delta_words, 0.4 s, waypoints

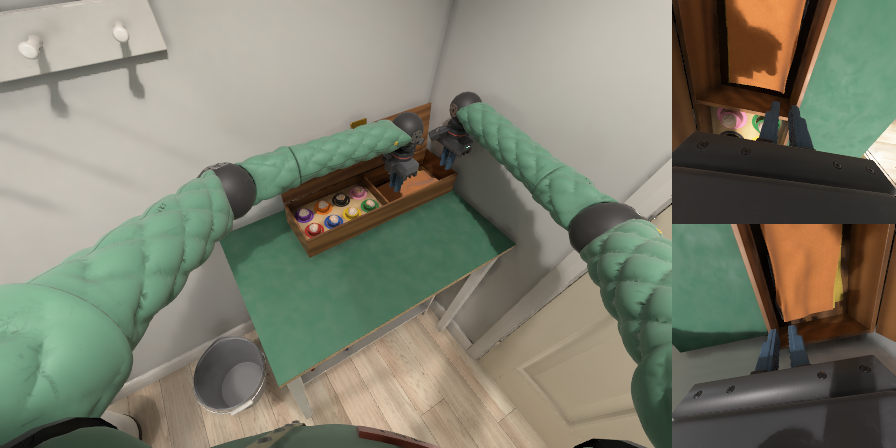R 377 681 826, 0 100 0, -50 0 87, 14. L 189 681 718, 0 100 0, 50 0 -87, 14. Base. Head 2 50. Camera 813, 0 77 63, 100 0 0

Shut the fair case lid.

R left 5 up 6 near 1 tipaway 0 open 16 L left 5 up 2 near 7 cw 1 open 40
